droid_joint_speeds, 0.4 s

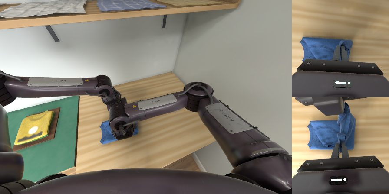R joints 77 -3 -98 103 -84 -42 173, 371 120 930, 44 16 -88, 38 -92 3, 8. L joints 100 42 -118 112 -60 -14 -4, 485 160 932, 26 -4 -96, 32 -94 12, 4. Torso joints 782. Base. Head 0 50. Camera 133 2 1489, 64 0 -77, 0 -100 0

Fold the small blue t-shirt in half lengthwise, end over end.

[0.02, 0.09, 0.03, -0.02, 0.03, 0.03, -0.08, 0.94, 0.00, -0.12, 0.00, -0.15, 0.04, 0.06, -0.04, 0.94, -0.002, -0.033, 0.004, 0.032, 0.00, 0.00]
